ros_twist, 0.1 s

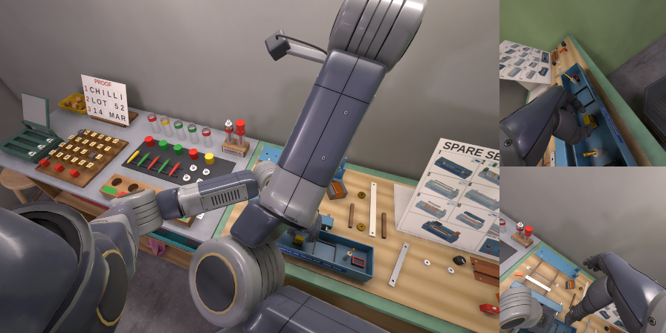R 494 15 400, 0 0 -100, 100 0 0, 96, tips 15 -12 123, 21 106 124, 4 106 125, -13 107 122, -28 104 102. L 408 -16 63, 0 1 -100, -1 100 1, 15, tips 15 -26 124, 15 -68 126, 7 -43 72, -10 -41 62, -22 -40 57. Base. Head 20 50. Camera 106 28 696, 60 22 -77, 35 -94 0

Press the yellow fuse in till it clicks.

right_twist: {linear: {x: 0.000, y: 0.000, z: 0.000}, angular: {x: 0.00, y: 0.00, z: 0.00}}
right_gripper: {position: 0.096}
right_thumb: {thumb_x: 0.000, thumb_y: 0.000, thumb_z: 0.000}
right_index: {index_x: 0.000, index_y: 0.000, index_z: 0.000}
right_middle: {middle_x: 0.000, middle_y: 0.000, middle_z: 0.000}
right_ring: {ring_x: 0.000, ring_y: 0.000, ring_z: 0.000}
right_little: {little_x: 0.000, little_y: 0.000, little_z: 0.000}
left_twist: {linear: {x: -0.002, y: 0.012, z: 0.050}, angular: {x: 0.00, y: 0.00, z: 0.00}}
left_gripper: {position: 0.015}
left_thumb: {thumb_x: 0.000, thumb_y: 0.000, thumb_z: 0.000}
left_index: {index_x: 0.000, index_y: 0.000, index_z: 0.000}
left_middle: {middle_x: 0.000, middle_y: 0.000, middle_z: 0.000}
left_ring: {ring_x: 0.000, ring_y: 0.000, ring_z: 0.000}
left_little: {little_x: 0.000, little_y: 0.000, little_z: 0.000}
cmd_vel: {linear: {x: 0.000, y: 0.000}, angular: {z: 0.00}}
head: {pan: 0.00, tilt: 0.00}
